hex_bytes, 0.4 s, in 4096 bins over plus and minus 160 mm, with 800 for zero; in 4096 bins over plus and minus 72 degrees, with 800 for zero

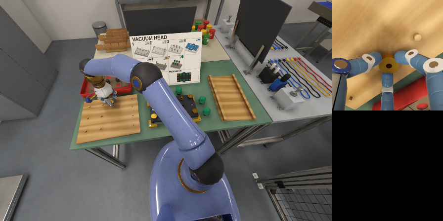R -330 607 449, 0 100 1, -46 -1 89, 24, tips 0 -18 146, 18 10 147, -19 11 146. Base. Head -9 57. Camera 636, 0 84 54, 100 0 0

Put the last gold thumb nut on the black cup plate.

7FB8026EB8018007EBF158008137F77EA7F17F381A7F17F5800800800800800
